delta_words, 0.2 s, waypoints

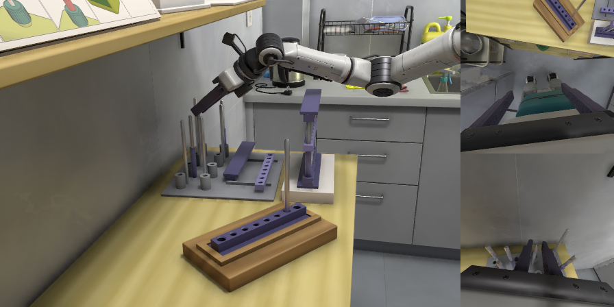R -94 318 1198, -69 62 36, 46 0 89, 24. L 367 166 629, 0 100 0, -4 0 100, 128. Camera 493, -1 35 94, 100 4 0

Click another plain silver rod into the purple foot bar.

R left 10 down 14 away 5 tipaway 0 L right 0
